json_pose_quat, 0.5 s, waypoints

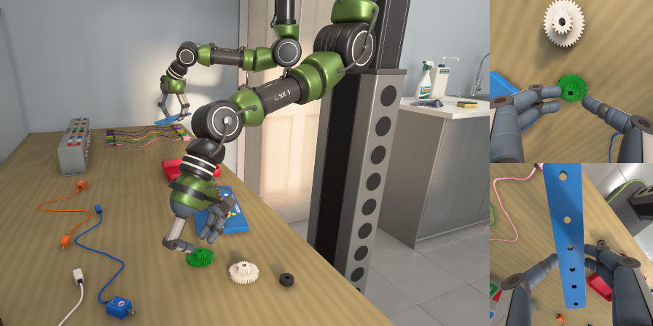R 424 -368 145, -2 1 -100, -77 64 2, 33, tips 0 -26 145, 12 25 146, -12 25 146. L 523 321 29, -7 -4 -100, 87 49 -9, 27, tips 0 22 129, 12 -22 131, -12 -22 131. Base. Camera 649 807 374, -38 -86 -33, -92 40 2
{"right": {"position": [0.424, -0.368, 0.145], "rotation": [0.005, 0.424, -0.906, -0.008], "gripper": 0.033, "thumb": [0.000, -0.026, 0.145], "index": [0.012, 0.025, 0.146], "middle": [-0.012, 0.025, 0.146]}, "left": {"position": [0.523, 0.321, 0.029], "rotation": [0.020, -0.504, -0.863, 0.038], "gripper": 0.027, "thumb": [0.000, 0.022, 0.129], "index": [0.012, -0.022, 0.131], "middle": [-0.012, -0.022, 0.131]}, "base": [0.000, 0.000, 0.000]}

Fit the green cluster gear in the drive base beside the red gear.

{"right": {"position": [0.424, -0.367, 0.146], "gripper": 0.019, "thumb": [0.000, -0.006, 0.138], "index": [0.012, 0.008, 0.141], "middle": [-0.012, 0.007, 0.140]}, "left": {"position": [0.523, 0.320, 0.008], "rotation": [0.020, -0.504, -0.863, 0.037], "index": [0.012, -0.022, 0.130]}}
